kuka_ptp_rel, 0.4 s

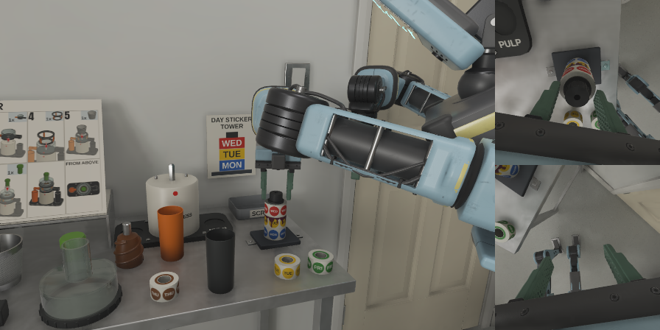R joints 144 51 -94 135 -70 89 -100, 354 -190 182, -1 1 -100, 4 -100 -1, 76. L joints 133 -1 -99 72 103 -85 5, 530 -60 128, 0 1 -100, -92 -40 -1, 52. Torso joints 342. Base. Camera 222 741 434, 42 -87 -26, -90 -44 1

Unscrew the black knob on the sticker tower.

L: PTP_REL {A1 0.06, A2 -0.12, A3 -0.13, A4 -0.25, A5 0.13, A6 0.06, A7 -0.17}
L: GRIP(15.8)
